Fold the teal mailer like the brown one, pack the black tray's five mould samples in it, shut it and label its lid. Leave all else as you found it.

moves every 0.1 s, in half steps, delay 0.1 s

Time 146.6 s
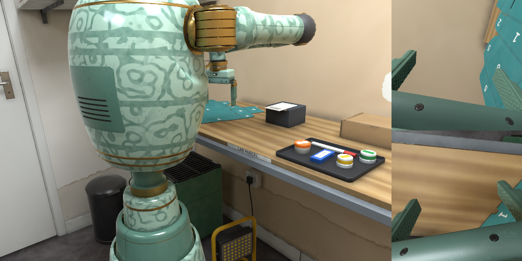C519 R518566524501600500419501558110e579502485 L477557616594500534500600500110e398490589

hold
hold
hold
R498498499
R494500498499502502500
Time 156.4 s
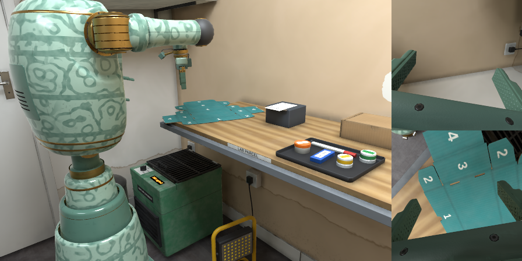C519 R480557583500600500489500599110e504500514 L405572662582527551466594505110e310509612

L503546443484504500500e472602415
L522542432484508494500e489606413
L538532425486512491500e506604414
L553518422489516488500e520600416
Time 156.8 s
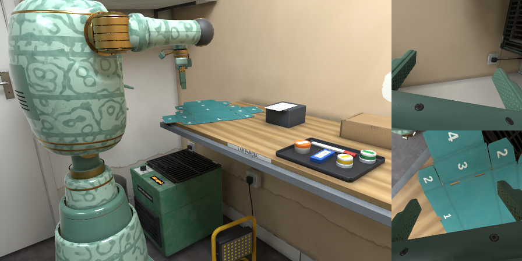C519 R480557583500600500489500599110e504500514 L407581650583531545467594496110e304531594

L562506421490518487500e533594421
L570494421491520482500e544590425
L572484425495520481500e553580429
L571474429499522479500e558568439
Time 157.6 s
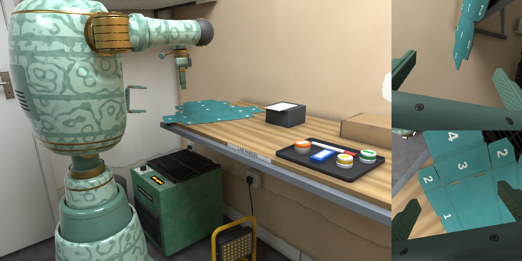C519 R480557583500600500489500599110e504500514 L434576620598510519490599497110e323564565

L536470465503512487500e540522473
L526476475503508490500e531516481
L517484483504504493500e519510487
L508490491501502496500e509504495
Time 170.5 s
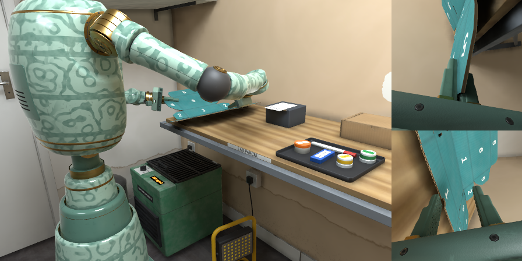C519 R528567550462543582475410536045e510533444 L474580616598517509481594529002e350564595

R495554509515500510497
R488562527515502510500
R480550543509502508500 L500500500
R475536552
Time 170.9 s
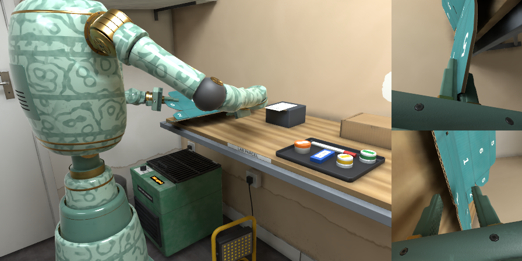C519 R527577554460534585482406528042e507541449 L474580616598517509481594529002e350564595

R476524548
R486510530
R494502511501500498460
R500500500501500498460
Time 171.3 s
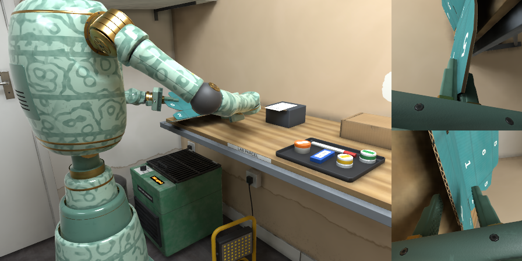C519 R523581562460532586482405527041e505546457 L474580616598517509481594529002e350564595

R501500498500500500460
hold
R498498499498500499500 L500498500
R500502497491500492500 L501494496505500504500
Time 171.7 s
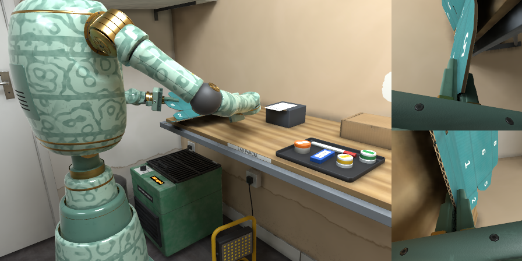C519 R523581562460532586483405527003e505546457 L474580616598517509481594529002e350564595

R501504496483500486500 L505488491511500506500
R501508493471500479500 L506482484515500510500
R500512490460500473500 L506474479518500512500
R500512487456498472500 L509472474521500515500
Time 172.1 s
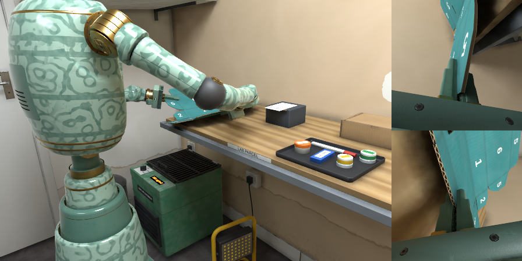C519 R523583561464549579473413541003e507542455 L475577614597522511476590537002e351567590

R499514486456498472500e532444508 L510472469521500515500
R498516483454498470500 L511472465523500513500
R498514483454498470500 L510474462521500512500
R494510485451498468500 L509476464517500511500
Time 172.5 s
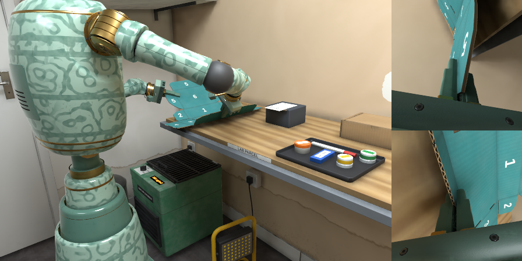C519 R522586558479580556456441568003e515529458 L477571606594531516466578552002e358573578

R493506486448498465500 L507482467512500507500
R492500488442498463500 L504490473507500504500
R492496491439498461500 L502496476
R491496495438498459500 L501498480
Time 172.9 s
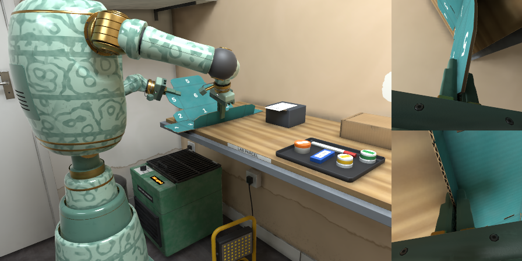C519 R521587556500597525446479582003e517523467 L478569600593533518463573557002e360574573

R490498497436500461500 L500498482
R490500500436500461500 L500498484
R490500502438500462500 L502498488
R492500504450500469500 L501498493
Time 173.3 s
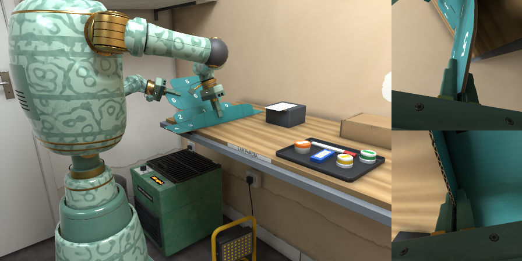C519 R519587556529594481448532579003e514517493 L478569597593533519463573557002e361575569

R493502505464500478500
R496500502482498488500
R498500499497500497500
R502500494515500510500 L500500497
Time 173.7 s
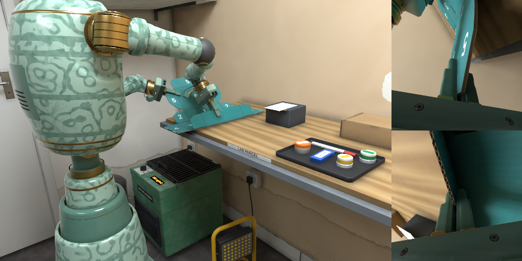C519 R518587556542583462454555570003e505516509 L478569596593533518463573557002e361575569

R505500488533500522500
R507500482555500537500
R509500479572500548500
R511502478578500553500
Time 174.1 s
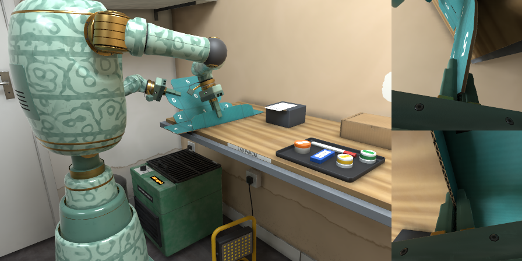C519 R519587554524597489446522581003e513516494 L478569596593533517463574556002e361575569

R511504478576500552500
R508506481564500542500
R506506487546500530523
R504504493523500516500
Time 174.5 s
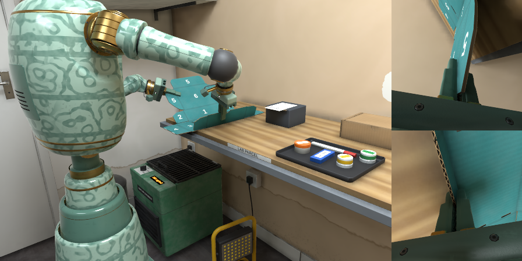C519 R521587551490591539449462577005e517523460 L478569596593533517463574557002e361575569

hold
hold
R500496497
R504474485503500500500
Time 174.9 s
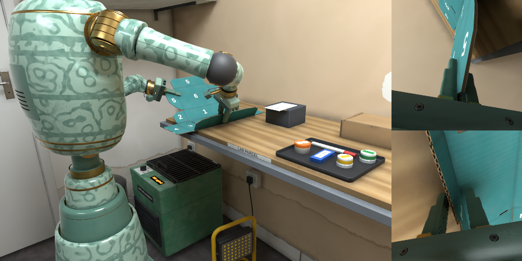C519 R522587550486588545451455574026e516525454 L478569596593533518463574557002e361575569

R510444472504502501497
R519416458509502502500
R524396452513502503493 L502494501
R531386450517504501500 L510470510497500500500
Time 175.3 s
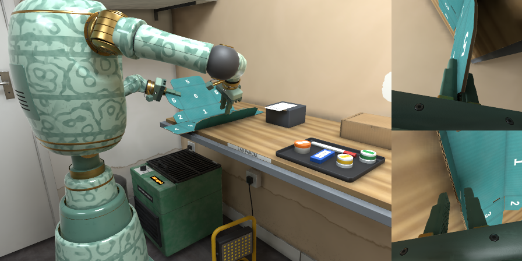C519 R525574543486586549452451573015e516520447 L478569596593533518463574557002e361575569

R535380454521506499493 L520440519494500498500
R538378456525508497500 L530410530494500495500
R535394461525508497493 L534400538494504492500
R522448477525506497500 L524428540495522493500
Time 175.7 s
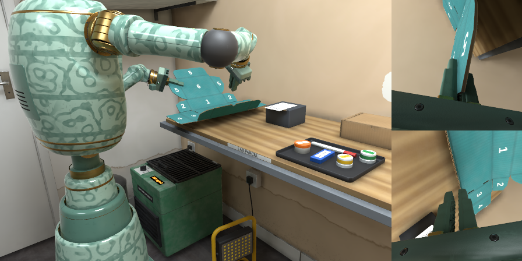C519 R532550534490577563454441566000e513510432 L483555601593532516464576554002e369574574

R509502492523506498500 L510466542497540497500
R502520501 L501492540498552499500
R500510500506502499500 L501498534498558499500e488430612
R500502500 L507500526498558499500e518438579
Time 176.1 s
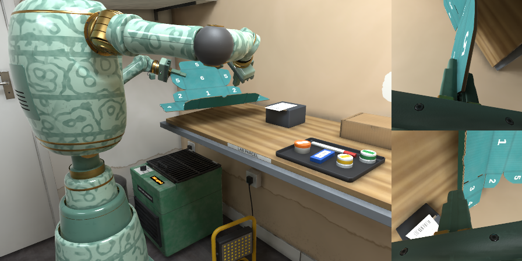C519 R534548532493569572456433560000e510508425 L486548609594531486483578561002e370563598

R500500500500500500500 L513504516501556498500e546452548
L517524501508550496500e558468521
L516542487515542494500e554484500
L508530468532532493500e532494495
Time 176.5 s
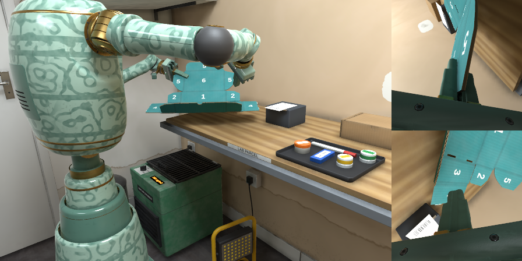C519 R535548532493569572456433560000e510508425 L489552611582532452509575565002e378553610

L500506453544522490500
L493496445551518485500
L490500443551520482500
L489506441551520482500
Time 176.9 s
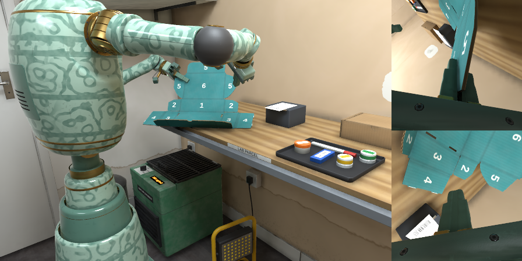C519 R534548532493569572456433560000e510508425 L489554602576542451527549583002e381553609

L489510444548522482500
L504508464534534484500
R498504499 L520506488518546491500
R500532500 L544502510507552498500
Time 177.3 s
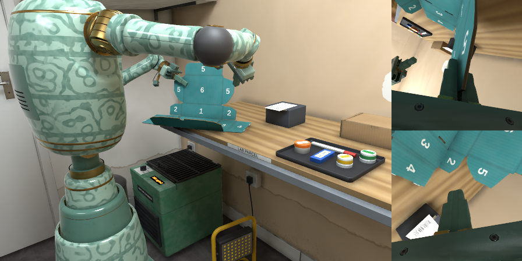C519 R534548532493569572456433560000e510508425 L489556592571548448549519585002e381554607

R500562500 L556502520503552500500
R500578497 L554500519505544497500
R500580497 L544502513510534490500
R497556497 L514506499517520483500
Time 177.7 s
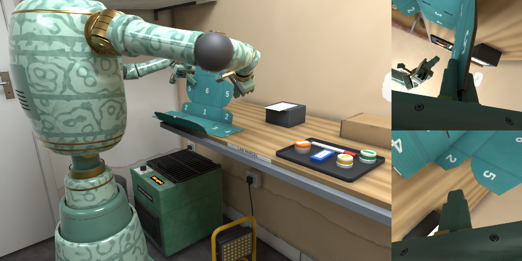C519 R535561532493569572456433560000e510512425 L500556596550548428576516563002e403541608

R498524499 L481510485522508474500
R498502499 L471510484516500477500
L482510490
L494512498503500500500
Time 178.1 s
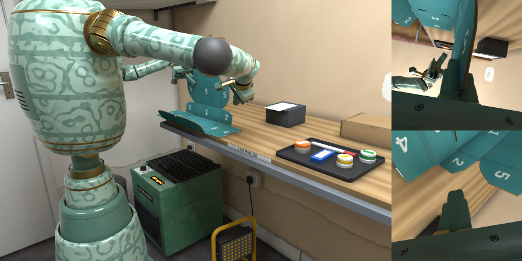C519 R534566532493569572456433560000e509514426 L497556593553549431581496559002e401543607

hold
hold
hold
L499512502
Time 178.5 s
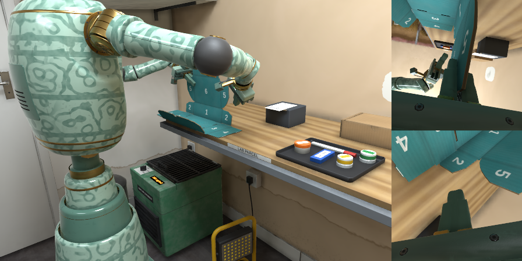C519 R534566532493569572456433560000e509514426 L498556593553549431581495559002e401543607

L499512502
R500498503
hold
hold
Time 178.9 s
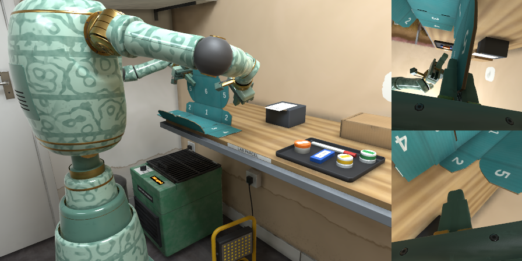C519 R534566532493569572456433560000e509514426 L498556593553549431581496559002e401543607

hold
R510528516497500497500e509510520
R521560535494500495500e518528548
R525582554492500494500
R519588565
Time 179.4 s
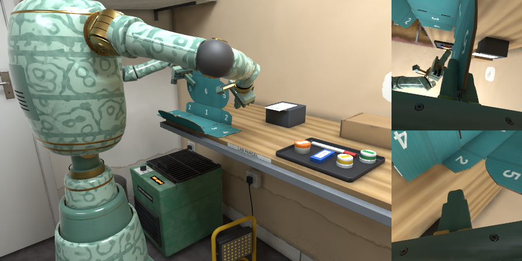C519 R536572535494570571455435561000e511517431 L498556593553549431581495559002e401543607

R492568573514502509500
R461540569531502523500
R450518523526500519500
R449506477
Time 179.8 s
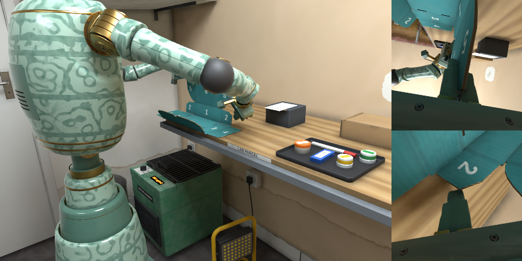C519 R535586550490564576460427556000e512530444 L498556593553549431581496559002e401543607

R441500465
R433500481
R431502508500500500500
R433504531
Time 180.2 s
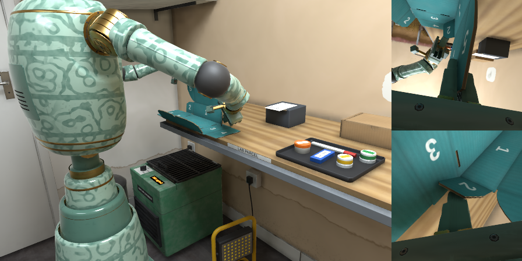C519 R523586545489560580462423552000e509529436 L497556593552549430581496558002e402543607

R447502549500500500500
R463500560
R483500561501504498500
R500500554503506497500
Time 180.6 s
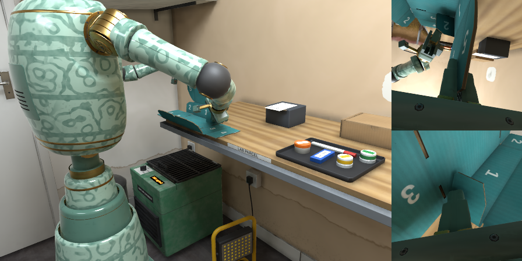C519 R512587553489559580462423552000e510531441 L497556593552549430581496558002e402543607

R505498532503504497500
R504498508
R500500474499498502500
R499500445497494503500
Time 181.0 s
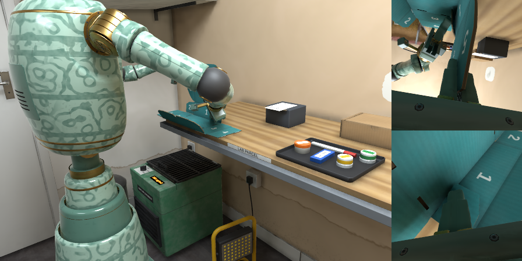C519 R511587560491559581463423552000e510533445 L498556593553549431581495559002e401543607

R508498418496490505500
R513496402494488508500
R502494393491482514500
R484492391488476518500
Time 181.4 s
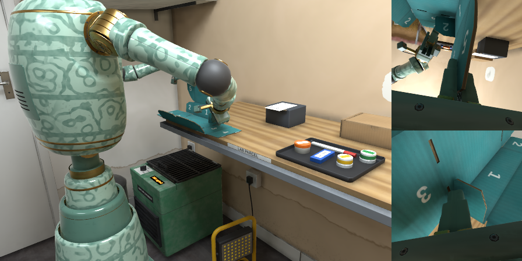C519 R513587545485561578462424552000e509527435 L498556593553549431581495559002e401543607

R474490390488472521500
R473488395489472520500
R478490410489476517500
R485494433491482514500
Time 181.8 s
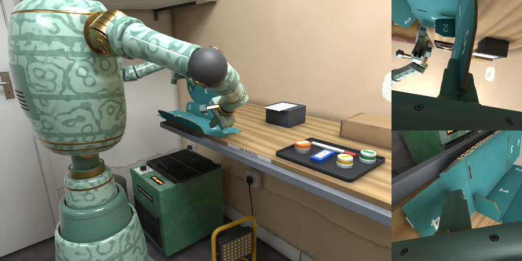C519 R509585522464564568462423552000e506519423 L498556593553549431581495559002e401543607

R491496464
hold
hold
R500500500
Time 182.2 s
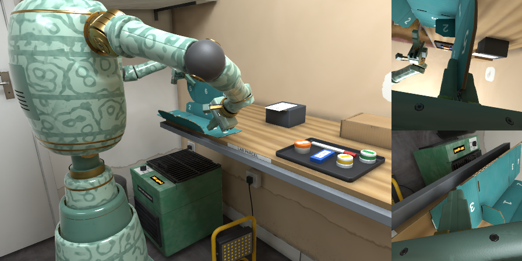C519 R507584513456564563463423552000e505516419 L498556593553549431581495559002e401543607

R497500497
R472502487
R447504482
R432506507
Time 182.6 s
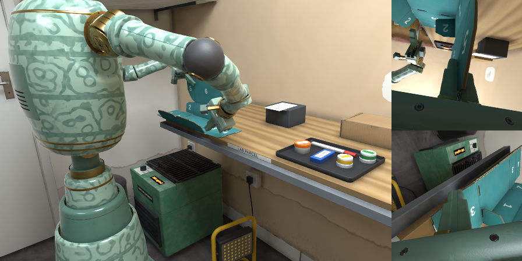C519 R502585511456564563462423552000e503514417 L498556593553549431581495559002e401543607

R434510539
R462512556
R496508559
R528506548e520526542
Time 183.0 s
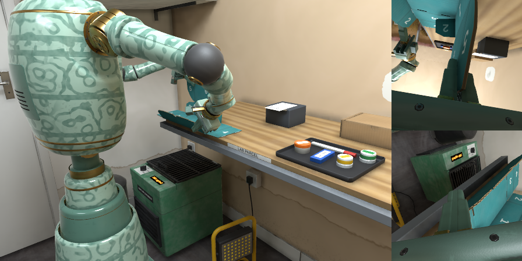C519 R493587519455564563463423552000e504518419 L498556593553549431581495559002e401543607

R545502542
R545500550
R529500560
R507500568498500499500
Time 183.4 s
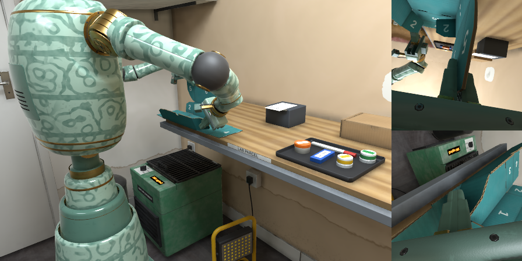C519 R501587531455564562463423552000e509525431 L498556593553549431581495559002e401543607

R487502567
R467502559
R455500548
R451500532
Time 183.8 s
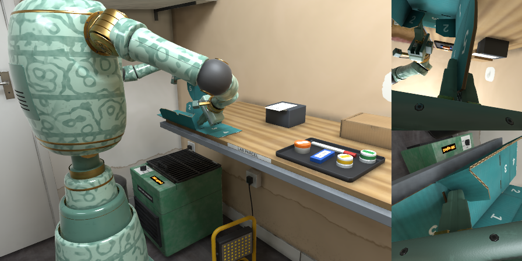C519 R497587542455565562462424552000e510528438 L498556593553549431581495559002e401543607

R456500516
R472500503
R493500499
R529500490
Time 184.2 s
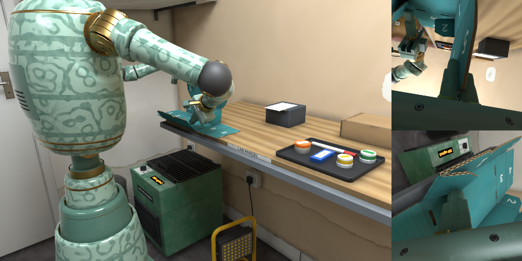C519 R489587545455564562462424552000e511530441 L498556593552549430581496558002e402543607

R556498479500498500500
R563492461499488494500
R552486449499476486500
R538478454496464476500
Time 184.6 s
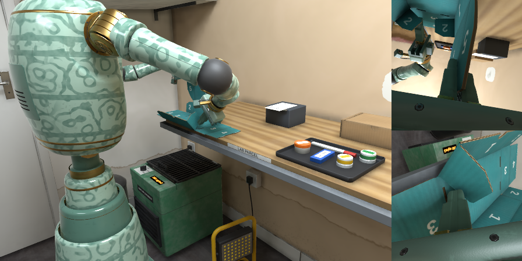C519 R501586537453567558454426549000e511527437 L498556593553549431581496558002e402543607

R530474463494454469500
R527472470492448465500
R527472473492446465510
R521472481492444465508
